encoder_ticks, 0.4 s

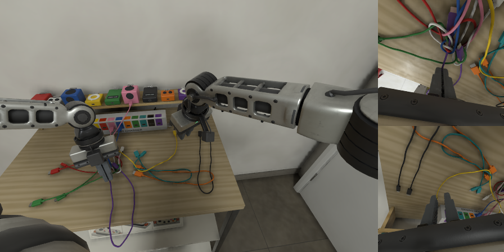R joints 90 -17 -104 58 -86 58 -169, 459 211 121, 15 30 -94, -90 44 0, 15. L joints 27 93 -56 117 96 -67 -110, 260 377 48, -17 -21 -96, 77 -64 0, 2. Torso joints 464. Base. Head 25 42. Camera 116 35 504, 67 31 -67, 42 -91 0
3075,1857,861,2705,1069,2713,130,15,2355,3106,1412,3374,3137,1280,799,2,464,0,0,2048,2332,2527

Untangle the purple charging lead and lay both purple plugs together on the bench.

3075,1857,861,2705,1069,2713,130,15,2374,3145,1434,3399,3176,1253,794,0,464,0,0,2048,2331,2527
